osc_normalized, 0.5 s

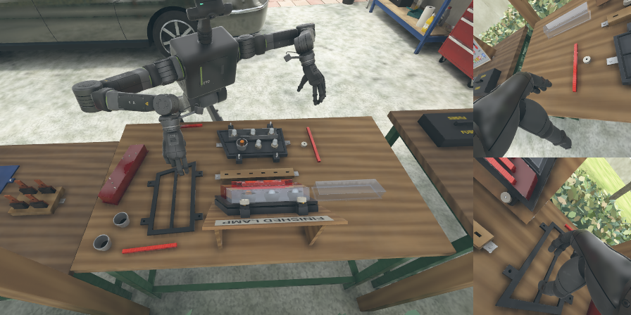R 496 -345 109, 0 0 -100, 93 -37 0, 57, tips 15 11 124, 24 83 125, 6 83 125, -10 40 66, -22 39 60. L 463 299 136, 0 0 -100, -100 1 0, 96, tips 15 12 123, 21 -106 124, 4 -106 125, -13 -107 122, -28 -104 102. Base. Camera 1043 -457 783, -54 34 -77, 54 84 -1

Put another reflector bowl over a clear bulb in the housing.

[0.114, -0.826, -0.057, 0.004, -0.004, 0.070, -0.20, 0.000, 0.000, 0.000, 0.000, 0.000, 0.000, 0.000, 0.000, 0.000, 0.000, 0.000, 0.000, 0.000, 0.000, 0.000, -0.001, -0.003, 0.001, 0.000, 0.000, 0.000, -1.00, 0.000, 0.000, 0.000, 0.000, 0.000, 0.000, 0.000, 0.000, 0.000, 0.000, 0.000, 0.000, 0.000, 0.000, 0.000, 0.000, 0.000, 0.000]
